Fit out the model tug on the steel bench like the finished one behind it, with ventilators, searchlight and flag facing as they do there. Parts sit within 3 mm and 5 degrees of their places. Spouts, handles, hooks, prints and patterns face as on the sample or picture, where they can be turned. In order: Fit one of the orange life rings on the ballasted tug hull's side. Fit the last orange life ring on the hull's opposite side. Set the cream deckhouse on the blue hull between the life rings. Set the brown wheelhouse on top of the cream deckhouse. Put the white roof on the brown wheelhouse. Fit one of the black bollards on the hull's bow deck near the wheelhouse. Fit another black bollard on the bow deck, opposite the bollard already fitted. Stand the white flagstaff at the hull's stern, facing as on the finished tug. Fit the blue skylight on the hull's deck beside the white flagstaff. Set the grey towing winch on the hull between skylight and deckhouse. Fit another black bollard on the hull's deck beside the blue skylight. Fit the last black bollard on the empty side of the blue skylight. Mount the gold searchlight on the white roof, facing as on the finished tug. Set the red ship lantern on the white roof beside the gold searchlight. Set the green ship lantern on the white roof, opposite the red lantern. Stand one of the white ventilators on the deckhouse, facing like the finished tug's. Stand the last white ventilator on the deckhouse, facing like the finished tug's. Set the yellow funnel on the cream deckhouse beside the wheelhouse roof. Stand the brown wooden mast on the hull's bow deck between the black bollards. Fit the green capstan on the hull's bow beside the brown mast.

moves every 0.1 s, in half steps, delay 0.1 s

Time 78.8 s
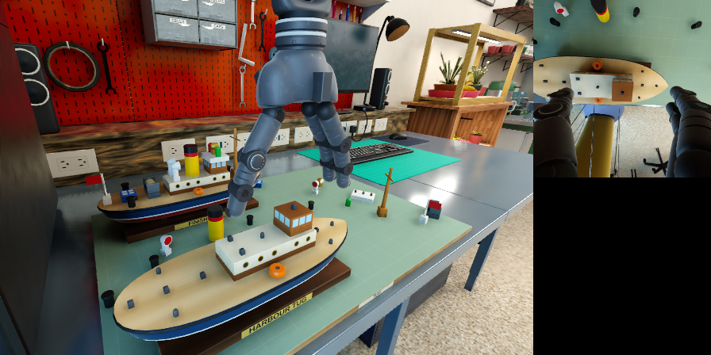C521 R510534339502600501583497555152t500409677i515588678m485588678e599395362

R522486527500504500500t500509499i500489499m500489499
R536500548500514500500t500507500i500489500m500489500
R548514565500526500500t500506500i500489500m500489500e566526506
R556526577500544500500t500506500i500488500m500488500e579554516
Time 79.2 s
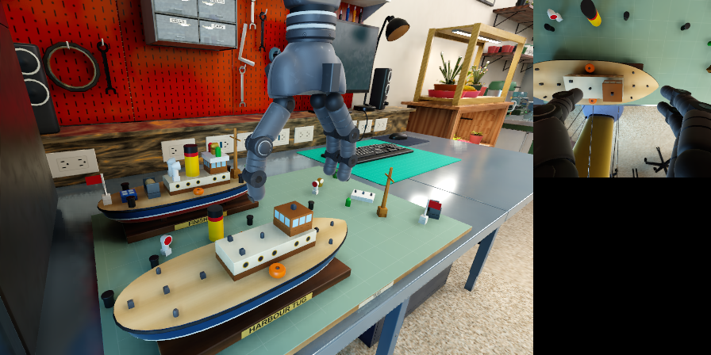C521 R514532345502600501586498552126t500424677i515572678m485572678e606395362

R558528578502560501500t500507500i500488500m500488500e585576521
R557528573502572501500t500508500i500488500m500488500
R551524565502578501500t500508500i500488500m500488500
R546522561501582498500t500509500i500488499m500488500
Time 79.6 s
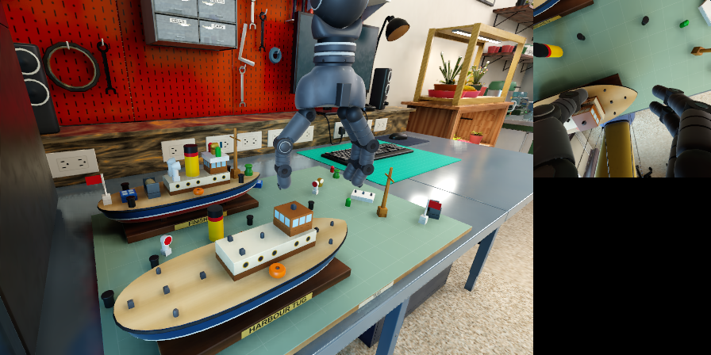C521 R526538361501600500599499514104t500432677i515558678m485558678e623407365

R544522560501582498500t500509499i500488493m500488494e547536501
R546524561503582500500t500510500i500489489m500488489e550534498
R548524563503584500500t500510500i500494493m500494493e550536498
R549524561503584500500t500510499i500497495m500497494e547540499
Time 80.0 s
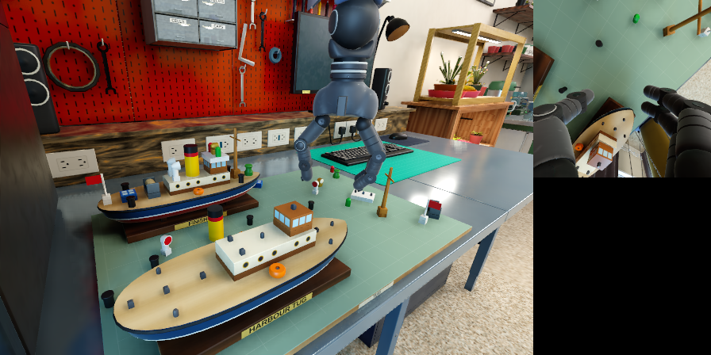C521 R536543374501600499590498457077t500443677i515542672m485542673e634415365

R548522563502584501500t500511492e544538496
R547522560503582500500t500510491i500500499m500500499e541536496
R546522559503582500500t500504501i500497498m500497498e535536497
R546522561503580500500t500499501i500500499m500500499e534534496
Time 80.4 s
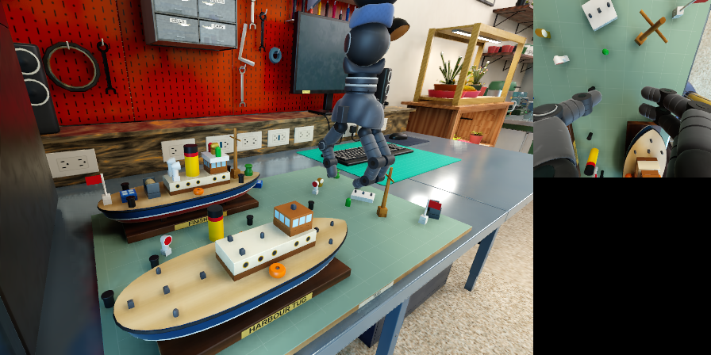C521 R546549388500600498549498413060t500456671i515539667m485539667e643422364

R548524565503580500500t500502496m500499500e531536496
R553526569503574500500t500507495i500498500m500497500e531536496
R554526573503564500500t500502495i500501500m500501500e524534499
R554528570503550500500t500500497i500501501e518530499
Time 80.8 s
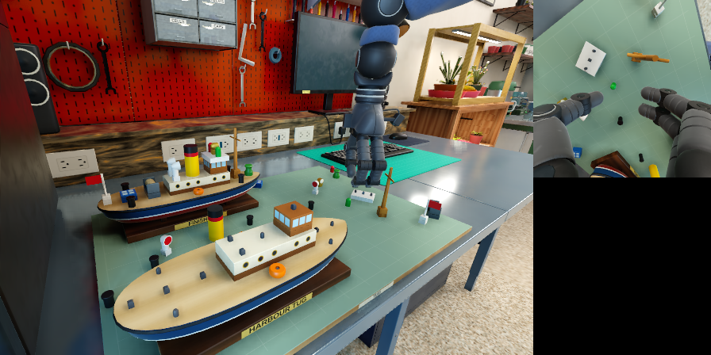C521 R556554402500600499494499400055t500460668i515538666m485538667e649429364

R547526560501534498500e509526502
R534522544503518500500e503520502
R521518529503508500500
R512514517
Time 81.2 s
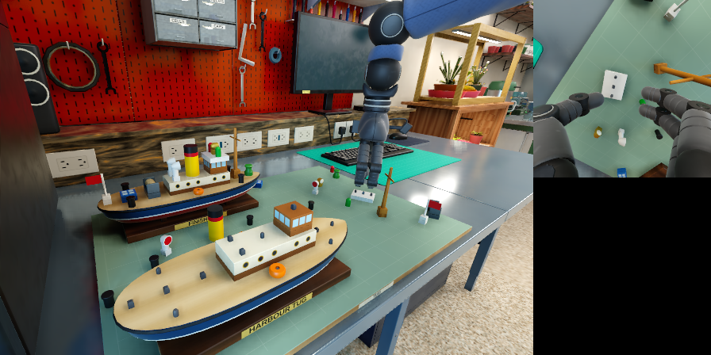C521 R566561415500600499467499405056t500460665i515539667m485539667e652433363

R507510508
R503506502
hold
R500498497500500500500
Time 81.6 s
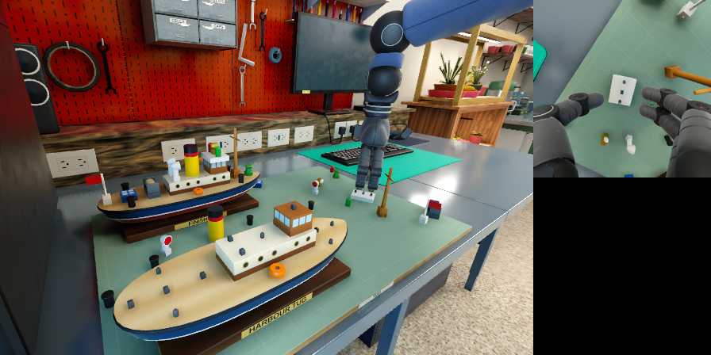C521 R568564418500600500466500406056t500460665i515539667m485539667e652435364

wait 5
R497496498
hold
hold
hold
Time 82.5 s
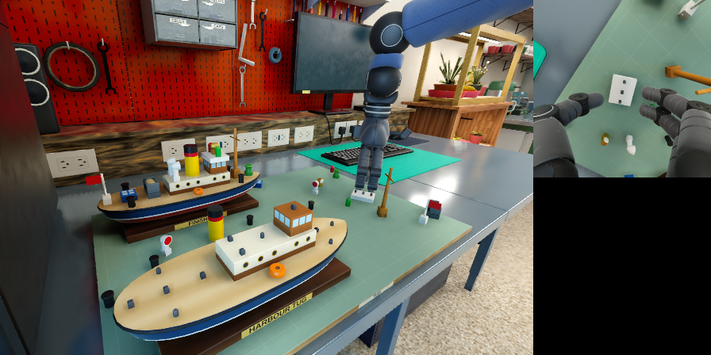C521 R568564418500600500466500406056t500460665i515539667m485539667e652435364

R500506497
R500518497
R500534497
R500540497e497536508
R500532497e503540505
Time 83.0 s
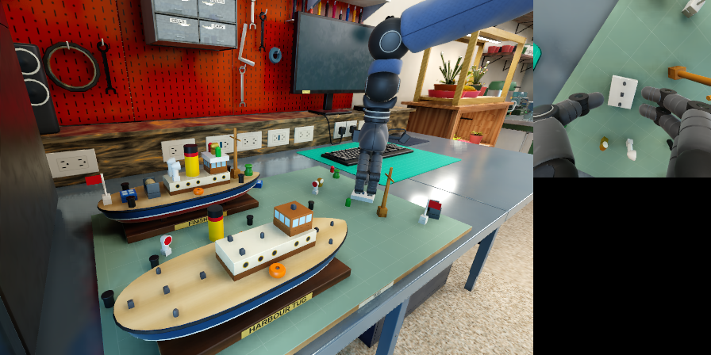C521 R568568418500600500466500406056t500460665i515539667m485539667e651437365

R501518496e502534504
R500506497
R500500497
hold
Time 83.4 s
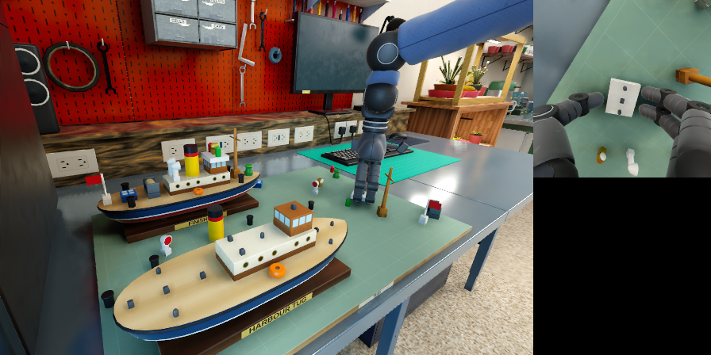C521 R568573418500600500466500406056t500460665i515539667m485539667e652443365

hold
R500502497t500504495i500495493m500495494
R500506497t500505494
R500506497m500495495
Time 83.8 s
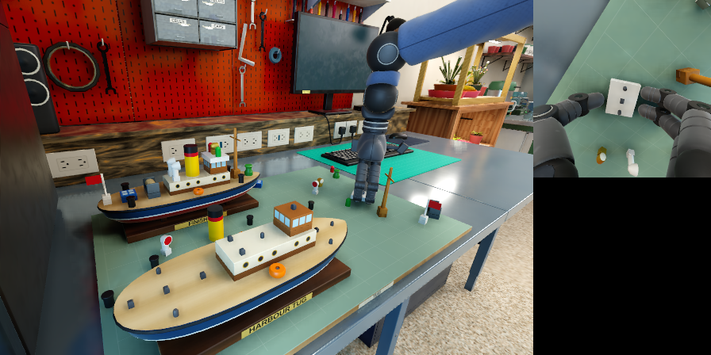C521 R568574418500600500466500406051t500462663i515536663m485536663e652443365

R500504497i500496498m500496498
R500502497i500496500
R500502497t500501500i500499500m500495500
R500502497t500498503i500501500m500495500
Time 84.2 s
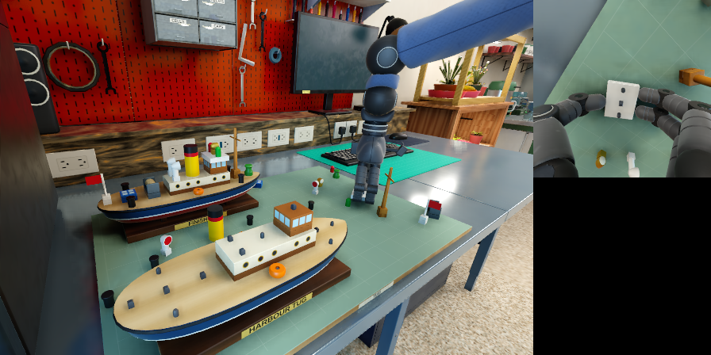C521 R568575418500600500466500406045t500464659i515532660m485532660e652444365

Rm500495500
Rm500495500
Rt500501499i500498499m500499499
Rt500503499i500496499m500498499
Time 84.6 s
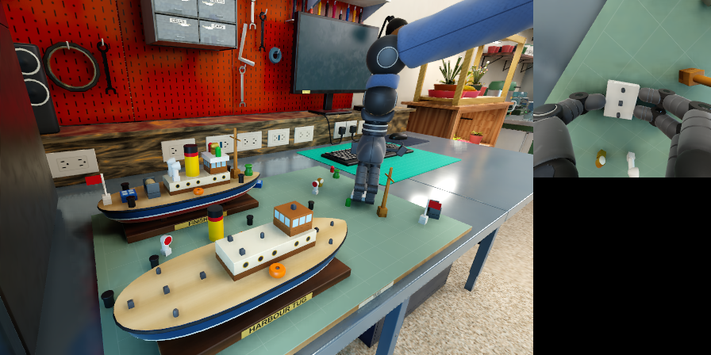C521 R568575418500600500466500406044t500464660i515533660m485528661e652444365

Rt500504499
R501500496t500504499
R501492496
R498482493
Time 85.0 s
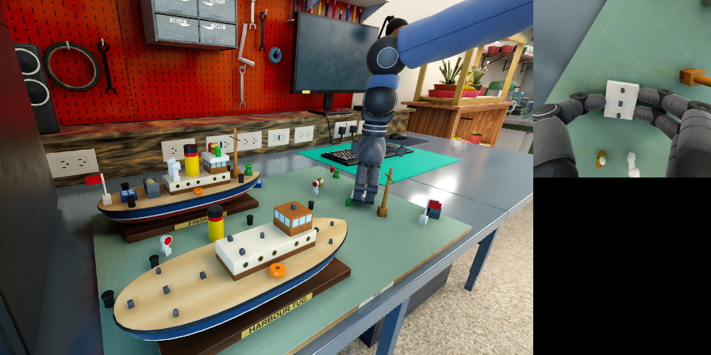C521 R568575418500600500466500406043t500465659i515531660m485529660e652444365

R491466488
R483450476
R466438453500504500500
R449432429500508500500e497472498
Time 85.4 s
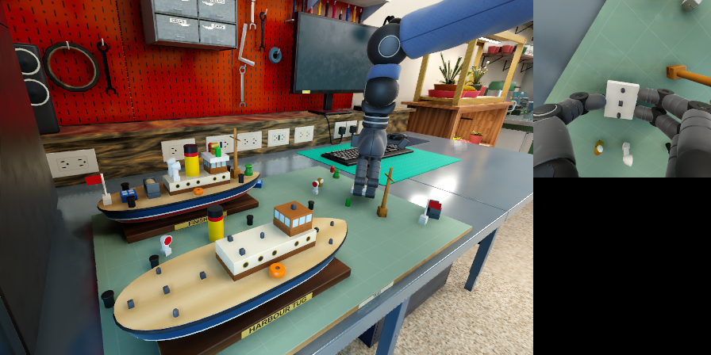C521 R566568415500600500466500406043t500465659i515531660m485529660e653442365

R435440411500512500500e486470502
R430444402500516500500
R425452395498522499500
R425454395498526499500
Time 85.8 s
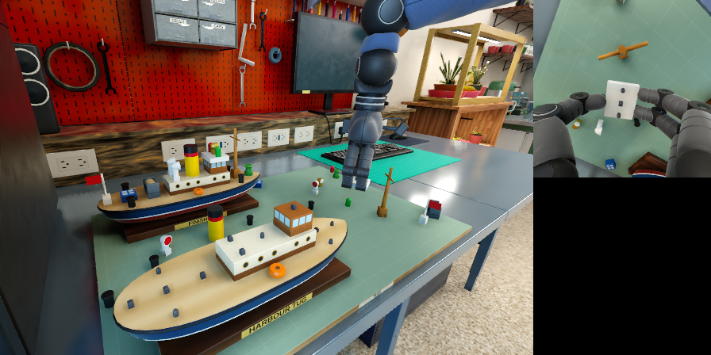C521 R553556397500600501457501410043t500465659i515531660m485529660e651436364

R423454397498526499500e452480516
R423454397499526502500e449474513
R425454395499526502500e443474514
R424454392497526500500e435476515
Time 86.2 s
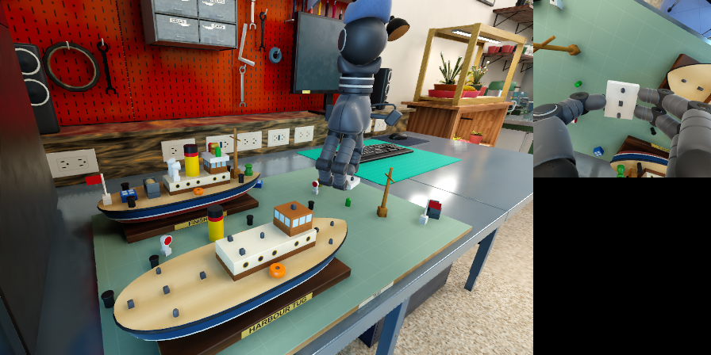C521 R537547376500600501440501420043t500465659i515531660m485529660e641431367

R425454395497526500500e428474514
R423456397499524502500e423466511
R425458398499518502500e410426498
R430464405497512500500e406404487
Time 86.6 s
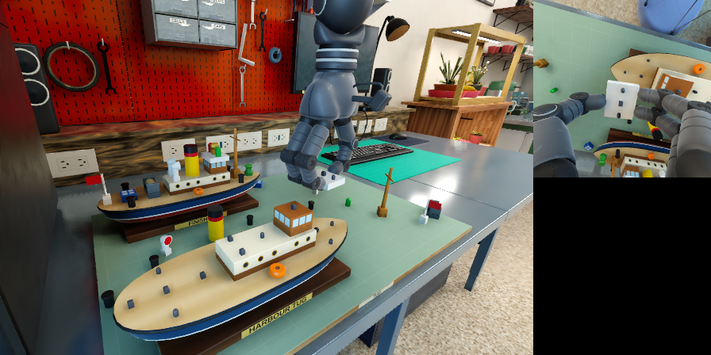C521 R522538355500600501427501432043t500465659i515531660m485529660e626424370

R442476422497508500500e423432488
R454492436
R471508459
R483516476
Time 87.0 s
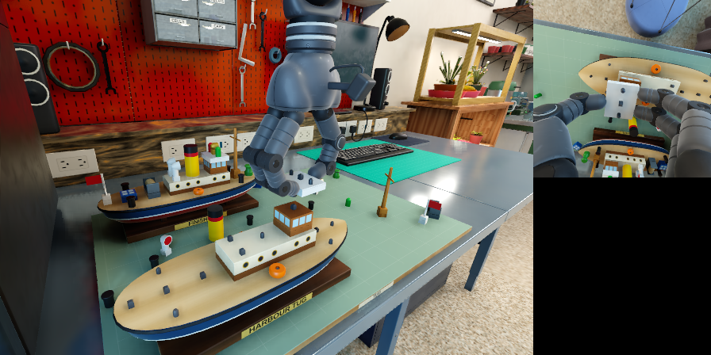C521 R511535340500600501424501435043t500465659i515531660m485529660e608409368

R491516488
R495512493
hold
hold
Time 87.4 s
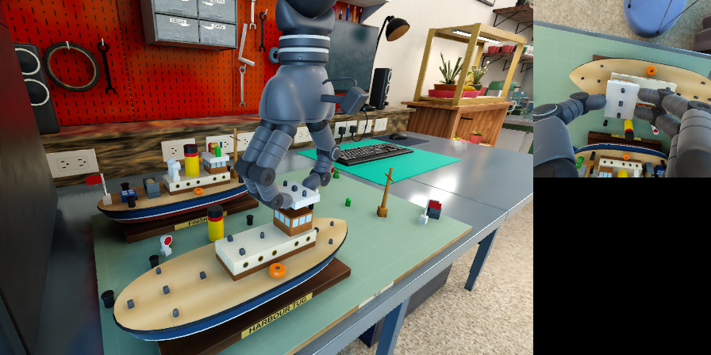C521 R510539338500600500424500435043t500465659i515531660m485529660e604411370

R500498497
hold
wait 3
R500500497500502500500
R501502496500504500500
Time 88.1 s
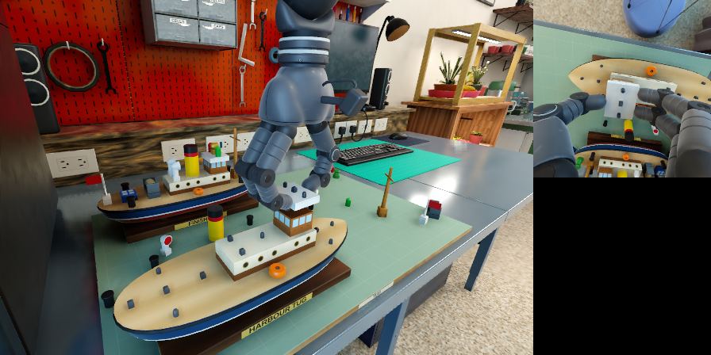C521 R510539338500600500424500435043t500465659i515531660m485529660e604412370

R501504496500504500500
R500506497500504500500
R500506497
R500504497
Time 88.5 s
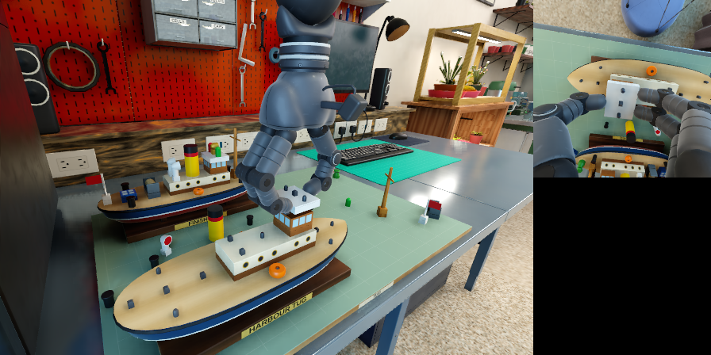C521 R510540338500600500422500437043t500465659i515531660m485529660e604413370

R500504497
R500506497
R500508497
R500508497
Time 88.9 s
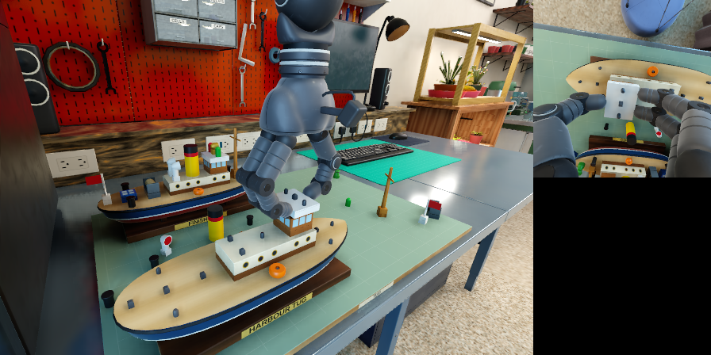C521 R510542338500600500422500437042t500465659i515531660m485529660e604414371

R500508497
R500508497
R500508497
hold
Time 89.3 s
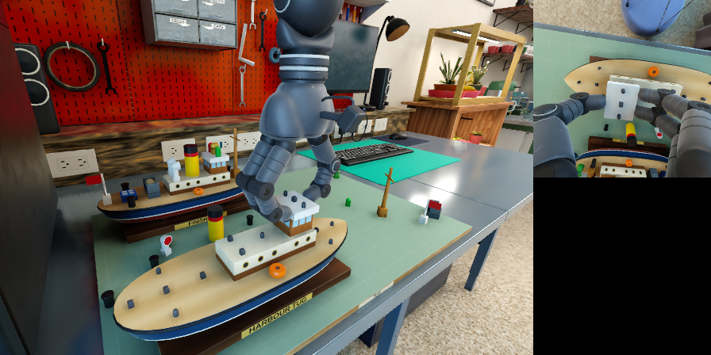C521 R510543338500600500422500437042t500465658i515531660m485529660e603415371

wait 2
Rt500505499i500495499m500494498
R500504497t500509497i500492498m500491497
R500506497t500510497
R500508497t500511497i500490498m500490497
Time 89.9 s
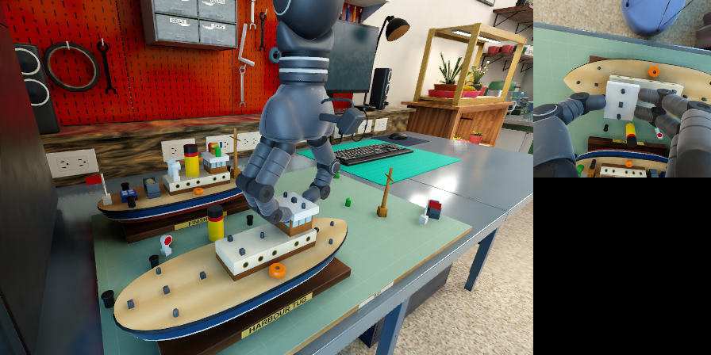C521 R510544338500600500422500437041t500466658i515531659m485528659e603416371

Rm500490497
Rt500511497i500491498
hold
R501506496
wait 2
R500502497t500506499i500495499m500495499
R500500497t500500501i500499500m500499500e501494498
